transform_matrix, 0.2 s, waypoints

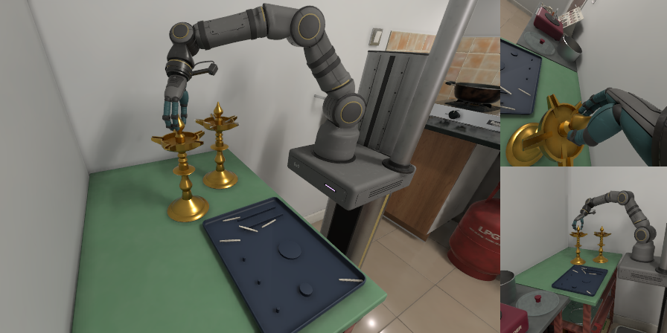R 547 -97 279, 0 0 -100, 63 78 0, 34, tips 13 16 105, 17 63 105, 4 63 105. Base. Camera 664 483 467, -44 -76 -48, -88 48 4
matrix: -0.778 0.628 0.003 0.547 0.628 0.778 -0.003 -0.097 -0.004 -0.001 -1.000 0.279; gripper: 0.034; thumb: 0.013 0.016 0.105; index: 0.017 0.063 0.105; middle: 0.004 0.063 0.105
base: 0.000 0.000 0.000

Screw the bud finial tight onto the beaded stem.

matrix: -0.980 0.199 0.002 0.546 0.199 0.980 0.006 -0.097 -0.001 0.007 -1.000 0.278; index: 0.017 0.062 0.106
